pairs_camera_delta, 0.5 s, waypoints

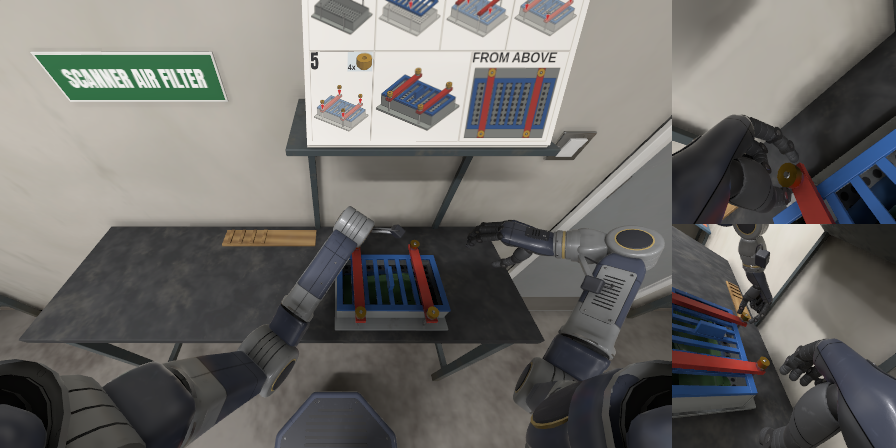R 377 75 603, -31 45 84, -76 -65 7, 65, tips 15 7 124, 21 86 126, 4 87 125, -12 87 122, -28 89 109. L 62 58 725, 0 66 75, -9 75 -66, 9, tips 2 -29 125, 29 -63 125, 7 -44 69, -10 -41 62, -22 -40 56. Base. Head 0 49. Camera 685, 0 -66 -75

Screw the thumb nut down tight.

R: position x=+0 y=+0 z=+0 grip=-1 thumb thumb_x=+0 thumb_y=+0 thumb_z=+0 index index_x=+0 index_y=+0 index_z=+0 middle middle_x=+0 middle_y=+0 middle_z=+0 ring ring_x=+0 ring_y=+0 ring_z=+0 little little_x=+0 little_y=+0 little_z=+0 | L: position x=+0 y=+0 z=+0 grip=-9 thumb thumb_x=+15 thumb_y=-7 thumb_z=-2 index index_x=-12 index_y=+7 index_z=-2 middle middle_x=+0 middle_y=+0 middle_z=-1 ring ring_x=+0 ring_y=+0 ring_z=+0 little little_x=+0 little_y=+0 little_z=+0 | base forward=+0 left=+0 turn_left=+0.0
